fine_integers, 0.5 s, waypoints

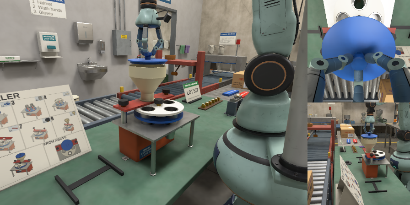R 393 -8 408, 0 0 -100, 71 70 0, 24, tips 0 -20 146, 18 10 146, -18 10 146. Base. Camera 59 625 426, 41 -86 -30, -90 -44 2
39341,-824,40841,12127,28954,-39,2419,0,-1975,14569,1783,1014,14610,-1751,973,14616,0,0,0

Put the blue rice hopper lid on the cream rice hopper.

39407,-738,40126,12035,29015,-94,932,0,-436,13817,-406,-103,13410,400,-131,13382,-21,33,0
